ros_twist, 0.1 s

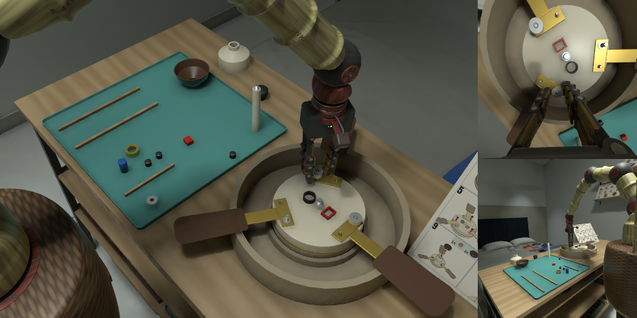R 668 -109 97, 0 0 -100, -92 40 0, 32. Base. Camera 135 -542 868, 40 54 -74, 79 -61 -1

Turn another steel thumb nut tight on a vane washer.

twist: {linear: {x: 0.000, y: 0.000, z: 0.000}, angular: {x: -0.01, y: -0.03, z: 2.22}}
gripper: {position: 0.032}
cmd_vel: {linear: {x: 0.000, y: 0.000}, angular: {z: 0.00}}
